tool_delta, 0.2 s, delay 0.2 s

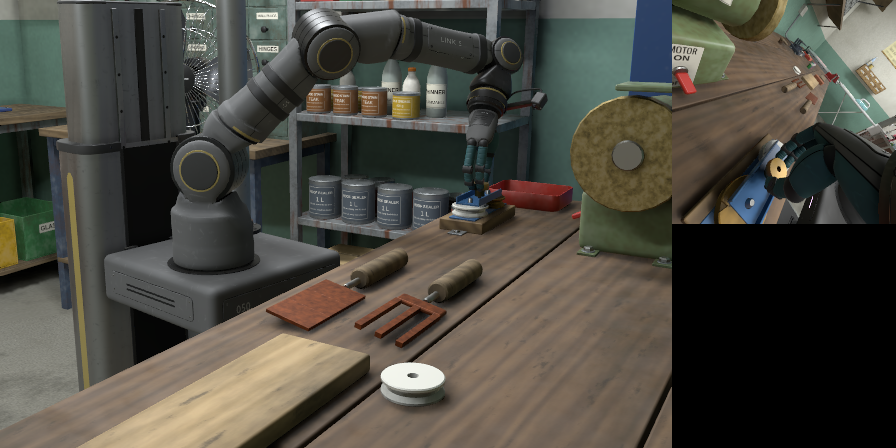R 233 245 1247, 0 100 0, -47 0 -89, 23, tips 13 22 104, 17 58 105, 3 58 105. Base. Camera 312, 0 25 97, 100 0 0

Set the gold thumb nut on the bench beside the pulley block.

R499499500500500409484t502514496i500491497m501495499 B500500500
